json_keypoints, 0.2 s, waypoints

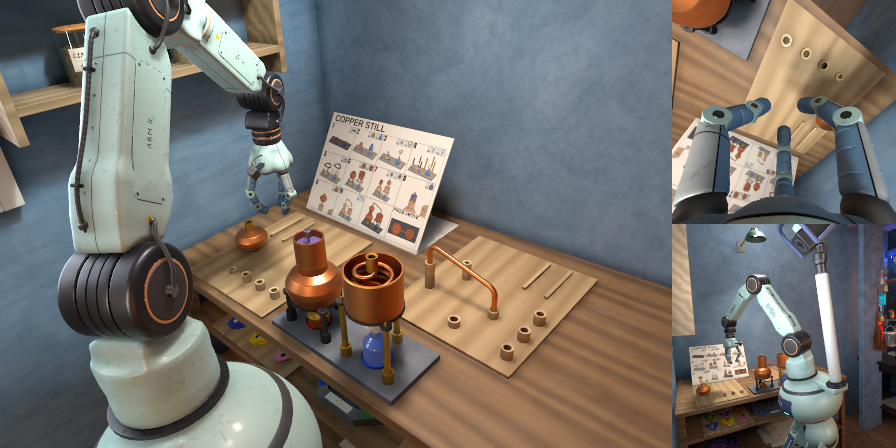R 220 -418 986, -1 2 -100, 100 1 -1, 36, tips 0 -26 147, 23 13 147, -22 13 147. Base. Camera -579 149 1472, 64 -59 -49, -71 -70 -8
{"arm": {"points": [220.4, -420.6, 1105.6, 191.8, -418.5, 985.8, 247.7, -417.9, 985.5], "thumb": [0.0, -26.0, 146.7], "index": [22.7, 13.1, 147.2], "middle": [-22.3, 12.9, 146.8]}, "base": [0.0, 0.0, 0.000]}

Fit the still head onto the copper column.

{"arm": {"points": [309.5, -437.2, 1059.5, 281.7, -440.6, 939.6, 336.7, -431.0, 939.5], "index": [22.8, 13.1, 147.1], "middle": [-22.4, 12.8, 146.8]}, "base": [0.1, -0.1, 0.001]}
